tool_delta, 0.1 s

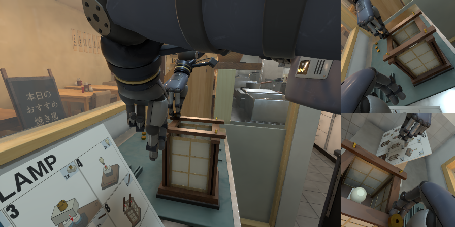R 27 145 588, 0 100 -1, -46 -1 -89, 16, tips 8 30 123, 24 58 125, 6 62 126, -10 43 56, -22 42 51. L -24 136 292, 0 100 0, -5 0 -100, 20, tips 15 -29 124, 24 -65 125, 6 -64 125, -10 -40 66, -21 -39 60. Base. Camera 380, 1 24 97, 100 -2 0

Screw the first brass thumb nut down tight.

R499500500501499501486t502503500i500499500m500499500r500500500l501499501 L500500500500500500501t500500500i500500500m500500500r500500499l501500499 B500500500
